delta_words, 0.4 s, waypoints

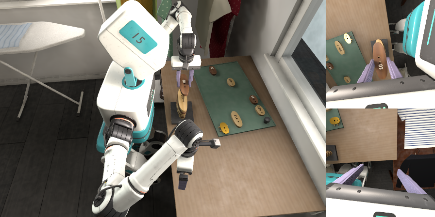R 61 774 295, 0 100 0, -13 0 -99, 128. L 91 806 747, 0 100 0, -100 0 -3, 45. Base. Camera 1866, -1 80 59, 100 2 0

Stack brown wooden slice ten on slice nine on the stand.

R right 0 L down 37 tipaway 0 close 13 B500500500
